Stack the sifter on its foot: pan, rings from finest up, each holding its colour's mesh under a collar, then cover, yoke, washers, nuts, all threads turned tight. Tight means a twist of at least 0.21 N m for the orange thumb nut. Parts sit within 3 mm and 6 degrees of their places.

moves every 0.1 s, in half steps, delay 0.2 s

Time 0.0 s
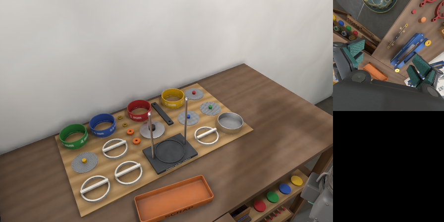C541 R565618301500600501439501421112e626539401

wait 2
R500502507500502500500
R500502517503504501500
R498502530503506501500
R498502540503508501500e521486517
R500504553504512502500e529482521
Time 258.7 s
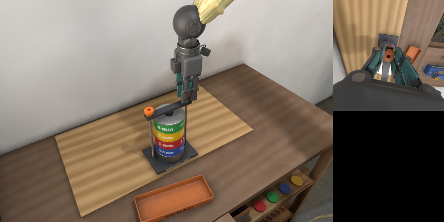C541 R514621411501600500534499406025e608490427

hold
R497496499501500502514
hold
hold
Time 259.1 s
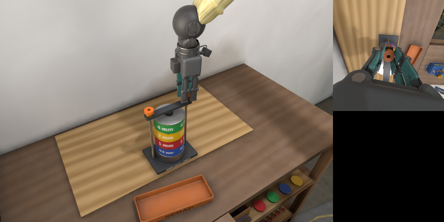C541 R514621411501600500531500405025e608489424

hold
R501500497502480499500
R502500499502438499500
R500500500499404498500
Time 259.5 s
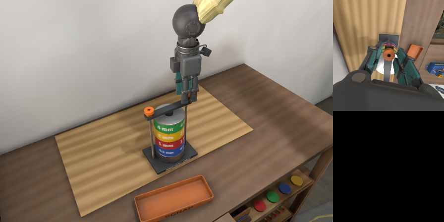C541 R514621411501600500531500405039e608489424

R501500502499392498500
R500502500500390500500
R501502497500390500500
R501500497500388500500
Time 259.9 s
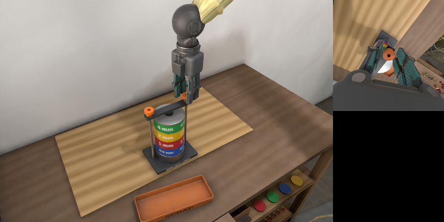C541 R514621411501600500580499440039e610497439

R500500500500388500500
R500500500500390500500
R502500499500390500500
R501500497500390500500
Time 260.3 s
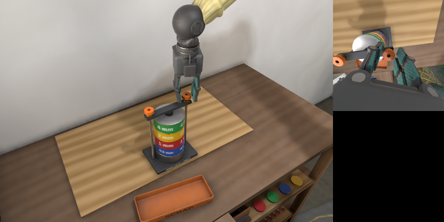C541 R514621411501600501598499520039e612510456

R502500499500390500500
R500500500500390500500
R500500500500392500500
R501500497500394500500
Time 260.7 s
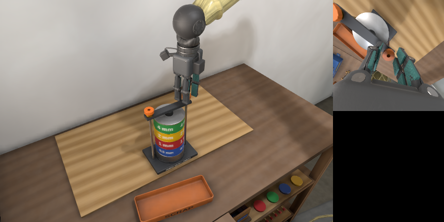C541 R514621411501600500551499586039e612522467

R501500497500394500500
R499500498502394499500
R499500498502394499500
R501500497499396498500
